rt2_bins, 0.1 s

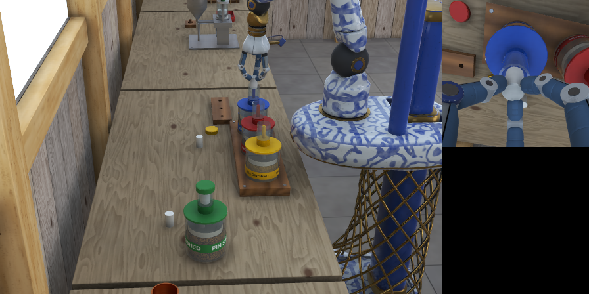R 326 -190 1012, 2 -3 -100, 31 95 -2, 18, tips 0 -19 145, 13 7 144, -15 8 144. Base. Camera 525 1693 1749, -4 -88 -47, -100 4 0

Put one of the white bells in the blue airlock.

0 128 128 125 128 128 128 250 128 128 128 128 128 128 128 128 128 128 128 128
